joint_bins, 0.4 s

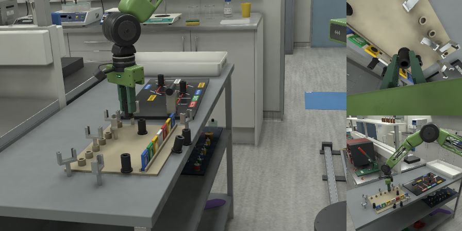R joints -12 62 75 0 43 -21, 1019 206 107, 0 0 -100, 54 -84 0, 24. Torso joints 849. Base. Camera 1196 1564 546, -21 -92 -32, -97 24 -6

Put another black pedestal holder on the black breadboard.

146 117 159 129 107 108 38 128 128 128 128
